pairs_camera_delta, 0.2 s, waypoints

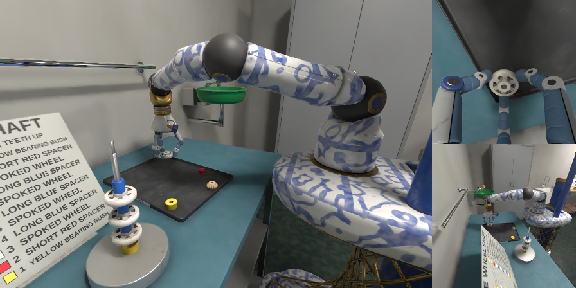R -186 35 759, 1 94 33, -99 5 -11, 44, tips 0 -29 146, 25 15 146, -27 16 146. Base. Camera 338, 1 -94 -34

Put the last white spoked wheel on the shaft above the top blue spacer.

position x=+4 y=-29 z=-57 rotation rx=+1.3 ry=-3.6 rz=+4.7 grip=-15 thumb thumb_x=+0 thumb_y=+15 thumb_z=-5 index index_x=-19 index_y=-11 index_z=-8 middle middle_x=+20 middle_y=-10 middle_z=-8 | base forward=+1 left=+0 turn_left=+0.0
